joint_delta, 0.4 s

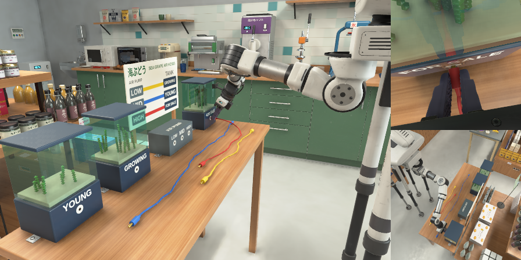R joints 6 104 115 81 -78 -66 -93, 791 -394 54, 49 0 -87, 1 -100 0, 13. Torso joints 616. Base. Camera 286 915 459, 40 -86 -32, -91 -42 -1

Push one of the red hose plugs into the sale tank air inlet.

R505500515480509513502487 B500500500
